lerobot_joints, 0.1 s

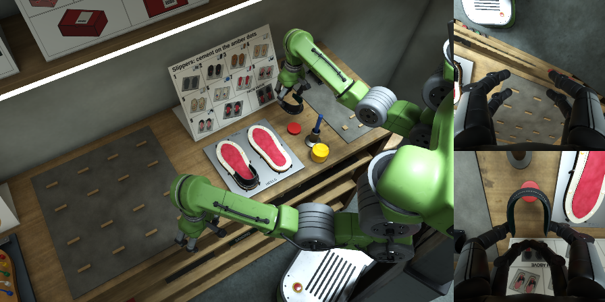R joints 4 -10 78 43 58 -145 -16, 521 -227 130, 1 -1 -100, 33 94 0, 53, tips 19 -34 146, 18 34 146, -18 5 147, -18 -5 147. L joints 29 -20 95 41 109 160 -9, 436 391 184, 0 0 -100, 0 100 0, 62, tips 19 39 147, 18 -39 147, -18 -39 146, -18 39 147. Torso joints 748. Base. Camera 144 650 1192, 33 -44 -84, -81 -59 0
{"right_j1.pos": 3.7, "right_j2.pos": -9.6, "right_j3.pos": 78.2, "right_j4.pos": 43.5, "right_j5.pos": 57.8, "right_j6.pos": -145.5, "right_j7.pos": -16.3, "right_grip.pos": 42, "right_thumb_x.pos": 18.6, "right_thumb_y.pos": -34.2, "right_thumb_z.pos": 146.3, "right_index_x.pos": 18.4, "right_index_y.pos": 34.4, "right_index_z.pos": 146.2, "right_middle_x.pos": -18.4, "right_middle_y.pos": 4.9, "right_middle_z.pos": 146.7, "right_ring_x.pos": -18.4, "right_ring_y.pos": -5.4, "right_ring_z.pos": 146.6, "left_j1.pos": 28.6, "left_j2.pos": -19.6, "left_j3.pos": 95.4, "left_j4.pos": 41.2, "left_j5.pos": 109.2, "left_j6.pos": 160.0, "left_j7.pos": -9.0, "left_grip.pos": 49, "left_thumb_x.pos": 18.6, "left_thumb_y.pos": 38.7, "left_thumb_z.pos": 146.7, "left_index_x.pos": 18.4, "left_index_y.pos": -39.4, "left_index_z.pos": 146.9, "left_middle_x.pos": -18.4, "left_middle_y.pos": -38.8, "left_middle_z.pos": 146.4, "left_ring_x.pos": -18.4, "left_ring_y.pos": 39.2, "left_ring_z.pos": 146.7, "t1.pos": 748.0, "forward.pos": 0.0, "left.pos": 0.0, "turn_left.pos": 0.0}

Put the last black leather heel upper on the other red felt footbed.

{"right_j1.pos": -2.8, "right_j2.pos": -15.9, "right_j3.pos": 83.5, "right_j4.pos": 43.9, "right_j5.pos": 58.0, "right_j6.pos": -145.0, "right_j7.pos": -9.5, "right_grip.pos": 30, "right_thumb_x.pos": 18.4, "right_thumb_y.pos": -19.8, "right_thumb_z.pos": 143.4, "right_index_x.pos": 18.4, "right_index_y.pos": 13.4, "right_index_z.pos": 141.2, "right_middle_x.pos": -18.4, "right_middle_y.pos": -15.2, "right_middle_z.pos": 135.9, "right_ring_x.pos": -18.4, "right_ring_y.pos": 15.3, "right_ring_z.pos": 135.9, "left_j1.pos": 28.6, "left_j2.pos": -19.6, "left_j3.pos": 95.4, "left_j4.pos": 41.3, "left_j5.pos": 109.3, "left_j6.pos": 160.0, "left_j7.pos": -8.9, "left_grip.pos": 50, "left_thumb_x.pos": 18.6, "left_thumb_y.pos": 38.8, "left_thumb_z.pos": 146.8, "left_index_x.pos": 18.4, "left_index_y.pos": -39.2, "left_index_z.pos": 147.0, "left_middle_x.pos": -18.4, "left_middle_y.pos": -38.5, "left_middle_z.pos": 146.4, "left_ring_x.pos": -18.4, "left_ring_y.pos": 39.8, "left_ring_z.pos": 146.4, "t1.pos": 748.0, "forward.pos": 0.1, "left.pos": 0.2, "turn_left.pos": 0.0}
